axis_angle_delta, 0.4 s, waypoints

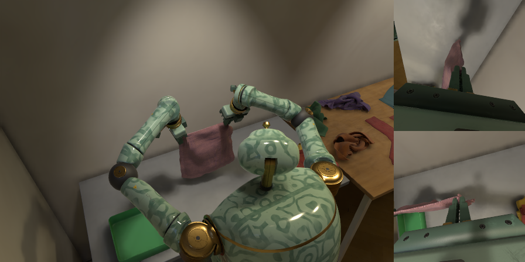R 543 -134 332, 46 9 -88, -1 -99 -11, 4. L 552 88 318, 16 -19 -97, 99 3 16, 3. Base. Camera -336 409 1152, 70 -32 -64, -45 -89 -6

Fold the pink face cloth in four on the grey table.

right position: 0.2 0.3 -0.8; rotation: -0.73 0.27 0.62 1.1; gripper: 0.1
left position: -0.1 0.4 0.2; rotation: 0.92 0.38 0.00 1.7; gripper: 0.0
base: 0.0 0.0 0.0
